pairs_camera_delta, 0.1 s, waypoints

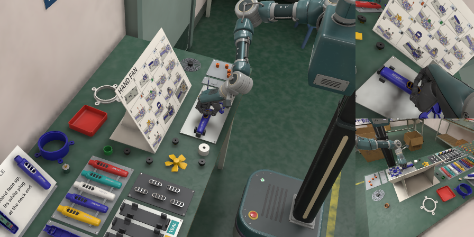R 115 -16 1665, -6 70 71, -94 -29 20, 0, tips 17 39 104, 20 50 105, 6 45 65, -10 42 58, -22 41 52. Base. Camera 1963, 5 -69 -72

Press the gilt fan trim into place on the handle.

position x=+2 y=+3 z=+3 rotation rx=+0.4 ry=+0.5 rz=-0.5 grip=+1 thumb thumb_x=+1 thumb_y=+4 thumb_z=+0 index index_x=+0 index_y=-3 index_z=+0 middle middle_x=+0 middle_y=+0 middle_z=+1 ring ring_x=+0 ring_y=+0 ring_z=+0 little little_x=+0 little_y=+0 little_z=+0 | base forward=+0 left=+0 turn_left=+0.0
